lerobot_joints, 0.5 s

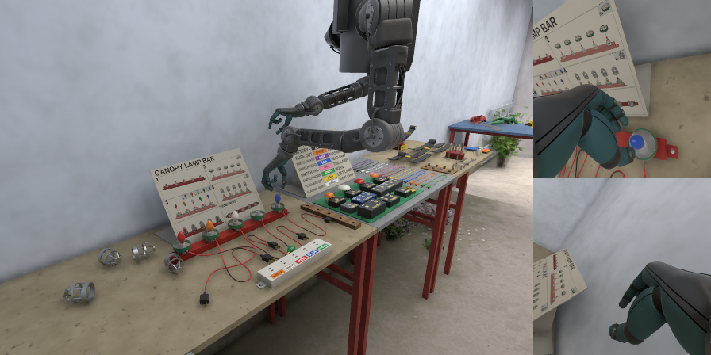R joints -59 23 7 134 -4 -2 22, 318 -273 327, 57 10 -81, 80 15 58, 16, tips 15 25 125, 15 69 126, 7 44 74, -10 40 66. L joints -4 9 -49 96 -14 -66 42, 328 -19 136, -18 4 -98, -96 20 18, 33, tips 15 -25 124, 24 -73 125, 6 -72 125, -10 -40 65. Torso joints 671. Base. Camera 419 1184 588, -4 -95 -32, -100 5 -2
{"right_j1.pos": -59.4, "right_j2.pos": 22.6, "right_j3.pos": 7.3, "right_j4.pos": 134.4, "right_j5.pos": -3.6, "right_j6.pos": -2.4, "right_j7.pos": 21.7, "right_grip.pos": 17, "right_thumb_x.pos": 14.9, "right_thumb_y.pos": 24.9, "right_thumb_z.pos": 124.6, "right_index_x.pos": 15.0, "right_index_y.pos": 68.7, "right_index_z.pos": 125.6, "right_middle_x.pos": 6.7, "right_middle_y.pos": 43.6, "right_middle_z.pos": 73.9, "right_ring_x.pos": -10.0, "right_ring_y.pos": 40.3, "right_ring_z.pos": 66.2, "left_j1.pos": -3.8, "left_j2.pos": 8.8, "left_j3.pos": -49.3, "left_j4.pos": 95.6, "left_j5.pos": -14.4, "left_j6.pos": -66.0, "left_j7.pos": 41.9, "left_grip.pos": 34, "left_thumb_x.pos": 15.3, "left_thumb_y.pos": -24.8, "left_thumb_z.pos": 123.6, "left_index_x.pos": 23.7, "left_index_y.pos": -72.6, "left_index_z.pos": 125.3, "left_middle_x.pos": 6.3, "left_middle_y.pos": -72.2, "left_middle_z.pos": 125.1, "left_ring_x.pos": -9.8, "left_ring_y.pos": -40.4, "left_ring_z.pos": 65.4, "t1.pos": 670.6, "forward.pos": 0.0, "left.pos": 0.0, "turn_left.pos": 0.0}

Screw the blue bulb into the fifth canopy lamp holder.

{"right_j1.pos": -59.4, "right_j2.pos": 22.6, "right_j3.pos": 7.3, "right_j4.pos": 134.4, "right_j5.pos": -3.6, "right_j6.pos": -2.4, "right_j7.pos": 21.7, "right_grip.pos": 17, "right_thumb_x.pos": 14.9, "right_thumb_y.pos": 24.5, "right_thumb_z.pos": 124.3, "right_index_x.pos": 15.0, "right_index_y.pos": 68.4, "right_index_z.pos": 125.1, "right_middle_x.pos": 6.6, "right_middle_y.pos": 43.6, "right_middle_z.pos": 73.7, "right_ring_x.pos": -10.0, "right_ring_y.pos": 40.3, "right_ring_z.pos": 66.3, "left_j1.pos": -2.0, "left_j2.pos": 1.1, "left_j3.pos": -45.4, "left_j4.pos": 82.7, "left_j5.pos": -17.1, "left_j6.pos": -70.6, "left_j7.pos": 61.5, "left_grip.pos": 40, "left_thumb_x.pos": 15.3, "left_thumb_y.pos": -19.9, "left_thumb_z.pos": 124.7, "left_index_x.pos": 23.7, "left_index_y.pos": -73.4, "left_index_z.pos": 125.6, "left_middle_x.pos": 6.3, "left_middle_y.pos": -73.3, "left_middle_z.pos": 125.4, "left_ring_x.pos": -9.8, "left_ring_y.pos": -40.6, "left_ring_z.pos": 65.8, "t1.pos": 670.9, "forward.pos": 0.1, "left.pos": 0.1, "turn_left.pos": 0.0}
